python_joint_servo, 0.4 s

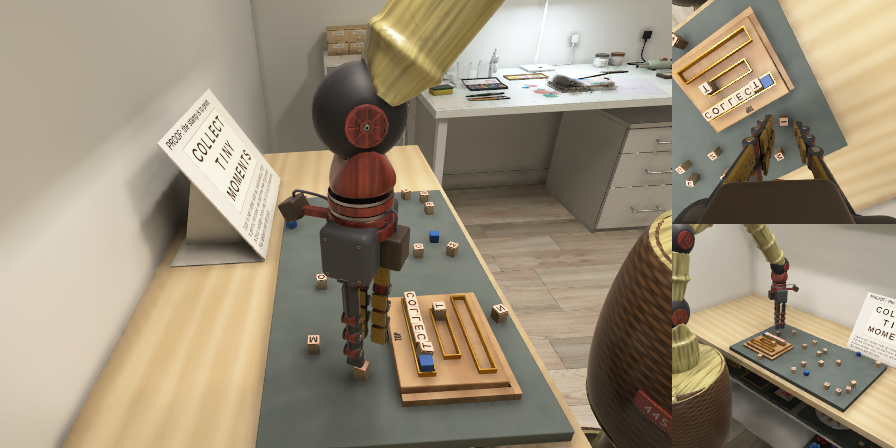R joints 17 14 34 92 0 40 -150, 556 -164 89, 0 0 -100, 74 68 0, 32. Torso joints 172. Camera 703 157 472, -30 -80 -53, -93 38 -5
arm.servo_j([0.302, 0.246, 0.591, 1.607, -0.005, 0.692, -2.610])
arm.gripper.move(0.032)
torso.move(0.172)

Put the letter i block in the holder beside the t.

arm.servo_j([0.303, 0.261, 0.599, 1.601, -0.005, 0.674, -2.594])
